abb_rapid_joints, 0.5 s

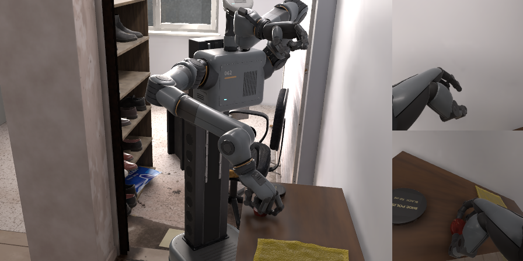R joints 71 71 -78 82 95 -45 5, 687 -331 976, -10 1 -99, 93 36 -9, 20, tips 17 22 107, 26 72 109, 6 45 63, -14 43 56. L joints 144 20 -103 82 71 -84 150, 604 -175 1416, 78 -24 -59, -54 -73 -42, 21, tips 16 -21 124, 26 -72 125, 6 -44 75, -13 -40 66. Torso joints 689. Camera 1451 -1014 1631, -80 48 -37, 51 86 1
T_ROB_R: MoveAbsJ [70.9,71.0,-78.4,81.8,95.4,-45.1,4.7], vmax, fine, tool0;
T_ROB_R: g_MoveTo 20.4;
T_ROB_R: Set_thumb [17.3,21.7,107.3];
T_ROB_R: Set_index [26.2,71.8,109.3];
T_ROB_R: Set_middle [5.6,45.5,63.1];
T_ROB_R: Set_ring [-13.6,43.0,55.8];
T_ROB_L: MoveAbsJ [143.7,20.3,-103.1,82.2,70.7,-84.4,150.0], vmax, fine, tool0;
T_ROB_L: g_MoveTo 20.7;
T_ROB_L: Set_thumb [16.4,-20.5,123.9];
T_ROB_L: Set_index [25.8,-71.7,125.2];
T_ROB_L: Set_middle [5.6,-43.7,74.8];
T_ROB_L: Set_ring [-13.1,-40.0,66.2];
Set_torso [688.6];

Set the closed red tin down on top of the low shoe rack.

T_ROB_R: MoveAbsJ [70.3,70.7,-78.5,81.6,95.1,-44.4,4.7], vmax, fine, tool0;
T_ROB_R: g_MoveTo 5.4;
T_ROB_R: Set_thumb [19.3,29.9,104.4];
T_ROB_R: Set_index [25.2,64.0,106.8];
T_ROB_R: Set_middle [5.6,45.5,63.2];
T_ROB_R: Set_ring [-13.6,43.0,55.7];
T_ROB_L: g_MoveTo 20.4;
T_ROB_L: Set_thumb [16.5,-20.5,124.0];
T_ROB_L: Set_index [25.7,-71.1,125.2];
T_ROB_L: Set_middle [5.6,-43.6,74.8];
T_ROB_L: Set_ring [-13.2,-40.1,65.9];
